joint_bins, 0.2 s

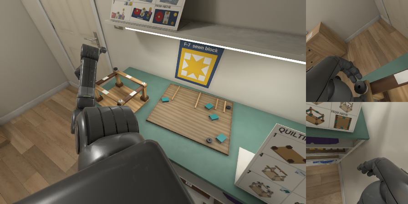R joints 119 101 -112 137 -105 83 -133, 276 -376 204, -25 4 -97, 95 -16 -26, 96, tips 15 -12 123, 21 106 124, 4 106 125, -13 107 122, -28 104 102. L joints -24 43 84 92 2 -106 50, -18 782 173, 1 1 -100, 60 -80 0, 32, tips 15 -23 124, 23 -71 126, 7 -70 125, -10 -40 66, -22 -39 59. Torso joints 364. Base. Head 62 46. Camera 27 72 618, 33 61 -72, 88 -47 0

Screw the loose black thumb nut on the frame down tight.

128 128 128 128 128 128 128 255 128 128 128 128 128 128 128 128 128 128 128 128 128 128 128 128 128 128 127 128 129 128 87 128 128 128 128 128 128 128 128 128 128 128 128 128 128 128 128 128 128 128 128 128
